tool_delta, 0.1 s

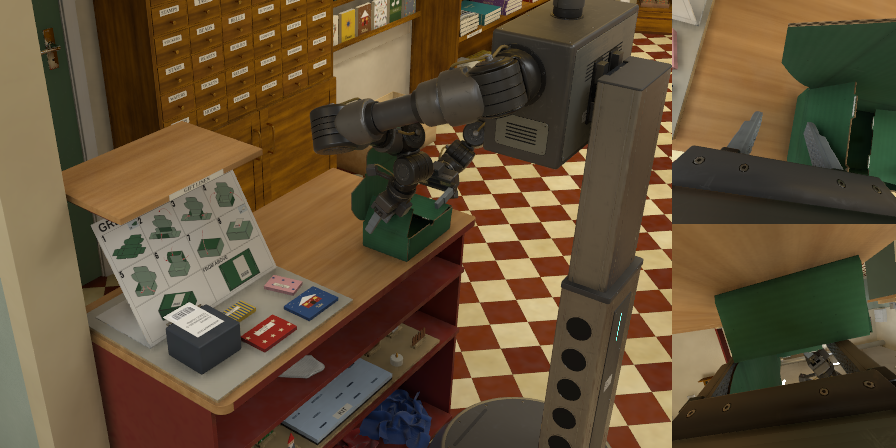R 227 1133 2132, -59 25 -77, 79 -1 -61, 110. L 105 1104 1940, -37 88 30, 62 0 78, 59. Base. Camera 1213, 0 50 87, 100 0 0

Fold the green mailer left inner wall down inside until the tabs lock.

R504501500500501499500 L484529511500500500501 B500500500
